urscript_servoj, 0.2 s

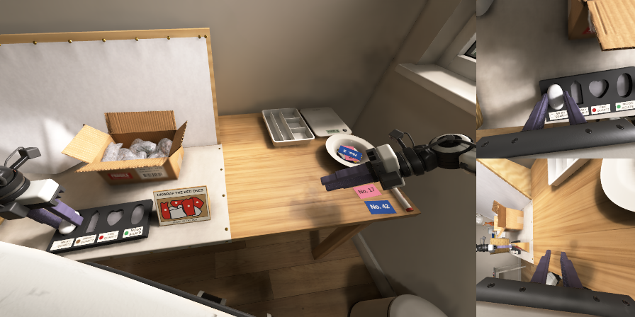R joints 85 49 -107 75 -33 62 -5, 503 -162 82, -9 76 -64, 8 -64 -77, 25. L joints 80 116 -101 119 -96 70 28, 216 535 36, 0 1 -100, 42 -91 0, 39. Torso joints 298. Base. Head 15 48. Camera 146 20 524, 65 17 -74, 26 -97 0
servoj([1.4814, 0.8574, -1.8676, 1.3105, -0.5752, 1.0875, -0.0898]) # right
rq_move(205) # right
servoj([1.3896, 2.0247, -1.7611, 2.0688, -1.6792, 1.2202, 0.4879]) # left
rq_move(178) # left
set_torso([0.298])
set_base([0.000, 0.000, 0.0000])
set_head([0.2611, 0.8366])

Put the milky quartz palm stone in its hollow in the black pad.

servoj([1.3872, 2.0221, -1.7661, 2.0679, -1.6826, 1.2139, 0.4908]) # left
rq_move(188) # left
set_base([0.000, 0.000, -0.0001])
